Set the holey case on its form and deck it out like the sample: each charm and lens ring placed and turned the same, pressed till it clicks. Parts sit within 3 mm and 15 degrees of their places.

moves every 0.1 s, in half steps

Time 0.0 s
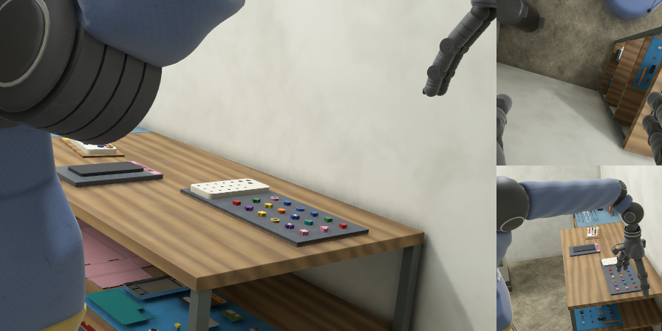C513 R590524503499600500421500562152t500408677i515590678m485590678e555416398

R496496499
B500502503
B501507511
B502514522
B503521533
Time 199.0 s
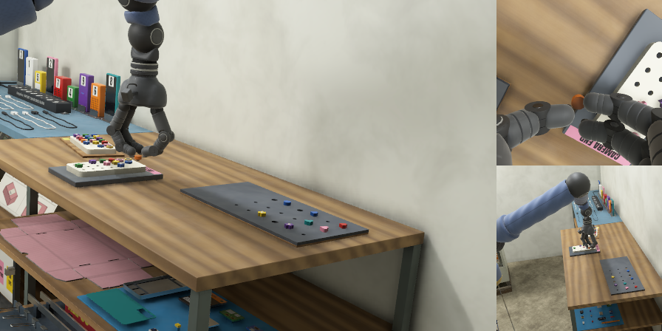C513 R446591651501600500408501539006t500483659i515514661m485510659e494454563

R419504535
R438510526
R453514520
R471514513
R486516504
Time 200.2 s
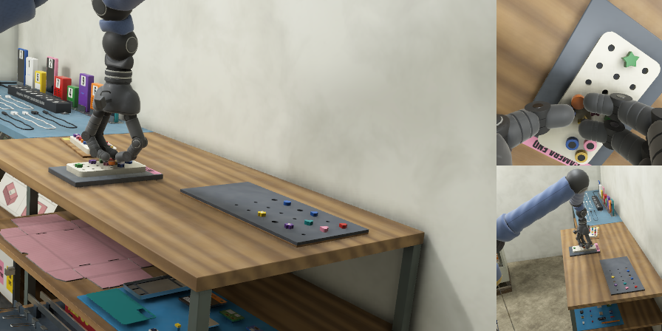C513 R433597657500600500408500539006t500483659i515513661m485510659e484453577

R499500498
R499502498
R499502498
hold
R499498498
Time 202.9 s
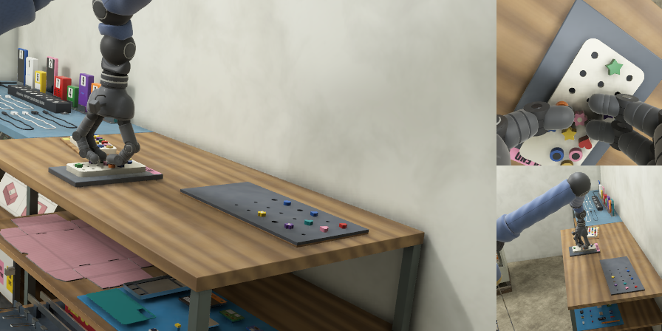C513 R428599657493600503408493539013t500483655i515519660m485518659e487457576

R501522498t500495505
R501522496
Rt500495507m500501502
Rt500494507
Rt500493508
R501516498t500492509m500501503
R501508498t500492510
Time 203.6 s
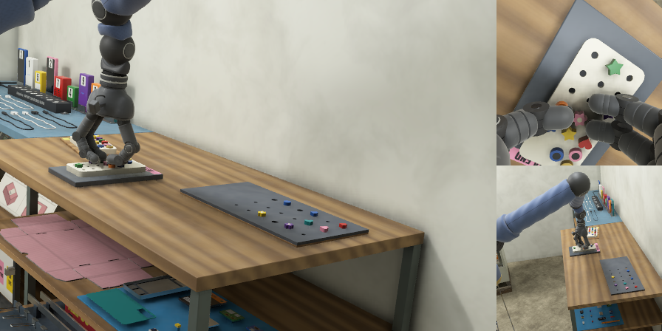C513 R428599657494600503408493539013t500483656i515519660m485518659e487457576

R501494496t500491510
R506476493t500490509
R521464485501502502500
R544460471501506502500m500500499
R566466457500508500500t500504496
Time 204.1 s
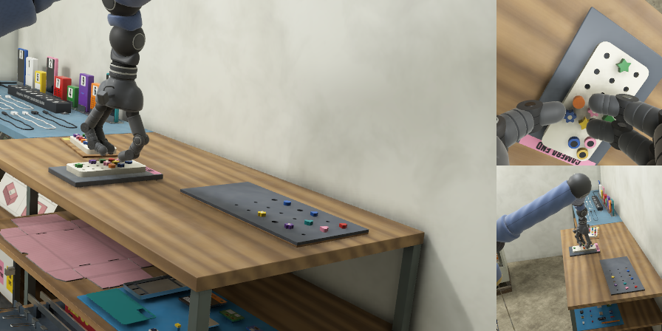C513 R435593653492600504409492541023t500473665i515519660m485519661e492457568

R583476449499508498500t500506494
R590486449499510498500
R589494451499510498500t500503497
R584498453499510498500
R580498454497508495500
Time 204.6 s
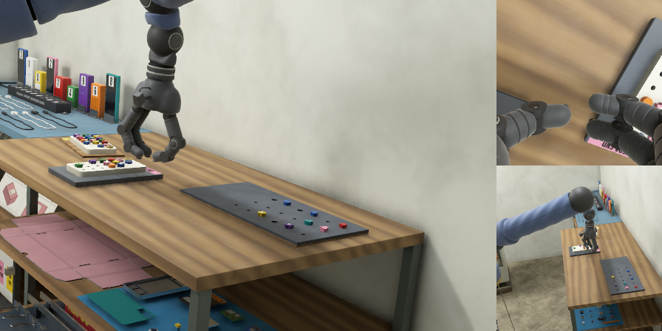C513 R457591641493600504413492549016t500480659i515519660m485519660e507466547

R575496457497508495500e524506446
R577496455497510495500e500460450
R585496451499512496500e481420449
R597494444499512496500e483428443
R602492442499512498500e497460439
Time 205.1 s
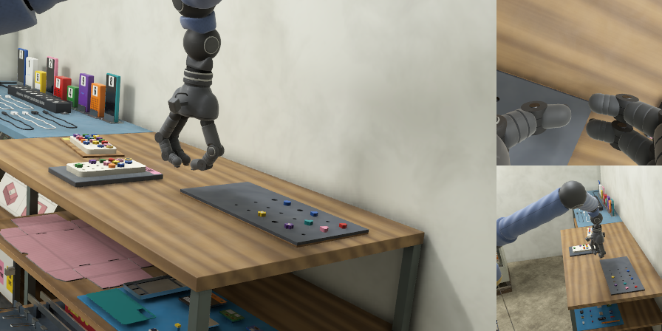C513 R479590628496600503418495557016t500480658i515519660m485519661e508455531

R602498442499514498500e504482441
R604498442499514498500
R599498443497512497500
R598496443497512497500
R597496444499512496500
